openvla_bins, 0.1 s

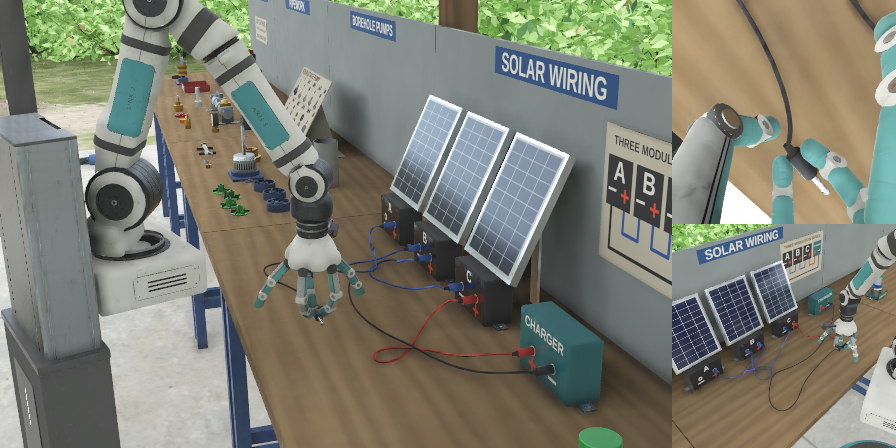R -41 155 1651, 1 93 37, 24 36 -90, 26, tips 0 -18 145, 97 -32 141, 14 17 145, -14 17 145, -99 -32 140. Base. Camera 719, -3 -95 -31

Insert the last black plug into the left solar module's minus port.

128 126 133 128 125 127 38 128 128 128 128 128 128 128 128 128 128 128 128 128 128 127 128 128 128
